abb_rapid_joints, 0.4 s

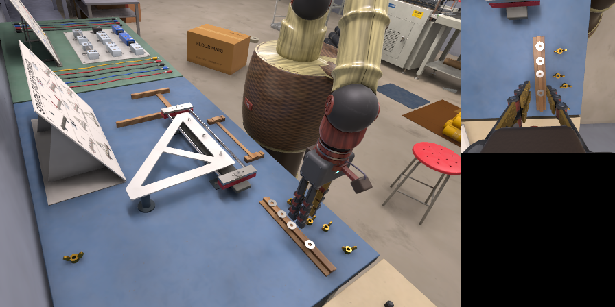R joints -63 32 33 76 -1 39 142, 323 562 100, 0 -1 -100, -98 -19 0, 36. Torso joints 318. Base. Camera 701 879 605, -36 -69 -63, -92 38 11
MoveAbsJ [-62.7,31.8,33.2,76.1,-0.8,39.3,142.4], vmax, fine, tool0;
g_MoveTo 35.9;
Set_torso [318.0];
Set_base [0.0,0.0,0.0];

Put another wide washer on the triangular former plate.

MoveAbsJ [-65.1,38.8,32.7,70.5,-0.1,37.7,144.2], vmax, fine, tool0;
Set_base [0.0,0.1,0.0];
